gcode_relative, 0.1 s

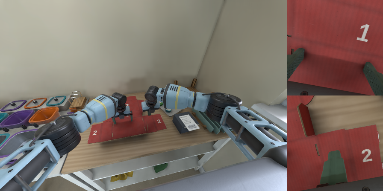R 550 -146 930, 18 0 -98, 2 -100 0, 0. L 566 44 875, 0 0 -100, 2 -100 0, 109. Base. Camera 102 -16 1450, 78 -15 -61, -19 -98 0

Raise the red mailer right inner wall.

T1 G91 G1 X-4.5 Y-20.2 Z-6.7
T2 G91 G1 X0.0 Y0.0 Z0.0 A0.0 B0.0 C0.0 S110.0
